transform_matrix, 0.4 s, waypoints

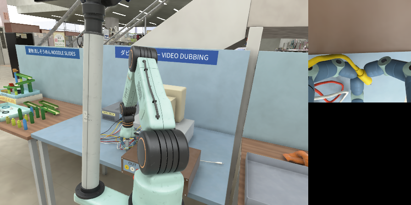R 350 356 45, 0 0 -100, -85 53 0, 7, tips 0 -10 131, 11 9 133, -9 2 131. Base. Camera -441 -168 622, 87 40 -29, 43 -90 4
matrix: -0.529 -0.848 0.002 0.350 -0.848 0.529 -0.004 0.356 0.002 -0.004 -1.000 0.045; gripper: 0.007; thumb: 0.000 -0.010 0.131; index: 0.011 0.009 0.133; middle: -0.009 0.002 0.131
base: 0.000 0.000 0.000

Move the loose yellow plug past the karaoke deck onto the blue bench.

matrix: -0.527 -0.850 -0.001 0.348 -0.850 0.527 0.000 0.360 0.000 0.001 -1.000 0.075; gripper: 0.000; thumb: 0.000 -0.005 0.128; index: -0.002 0.000 0.123; middle: 0.002 0.000 0.124
